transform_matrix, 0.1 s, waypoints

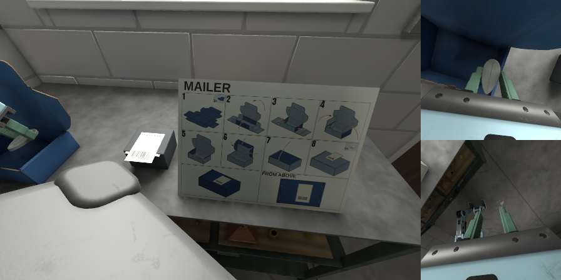R 365 -337 214, 0 1 -100, 0 -100 -1, 38. L 141 648 126, 26 17 -95, 56 -83 1, 39. Base. Head 37 44. Camera 190 50 422, 57 43 -70, 61 -80 0
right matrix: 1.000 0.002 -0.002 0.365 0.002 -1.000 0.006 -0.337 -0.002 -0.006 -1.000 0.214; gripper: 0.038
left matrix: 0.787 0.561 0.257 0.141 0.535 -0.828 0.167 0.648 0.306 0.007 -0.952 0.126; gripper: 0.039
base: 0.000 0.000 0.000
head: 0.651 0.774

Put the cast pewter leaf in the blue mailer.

right matrix: 1.000 0.001 -0.005 0.365 0.001 -1.000 0.004 -0.337 -0.005 -0.004 -1.000 0.214
left matrix: 0.790 0.559 0.251 0.108 0.529 -0.829 0.182 0.709 0.310 -0.011 -0.951 0.104; gripper: 0.018
base: 0.000 0.000 -0.001
